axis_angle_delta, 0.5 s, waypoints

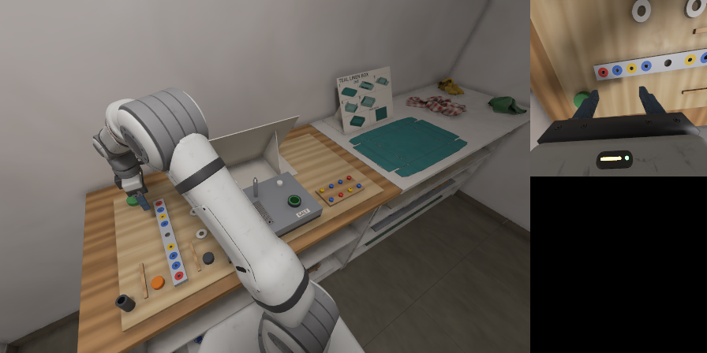R 609 240 108, 0 0 -100, -100 4 0, 73. Base. Camera -4 110 660, 64 -35 -69, -48 -88 0

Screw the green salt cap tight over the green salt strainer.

position: 10.5 5.4 -2.9; rotation: 0.00 -0.01 1.00 27.1
base: 0.0 0.0 0.0
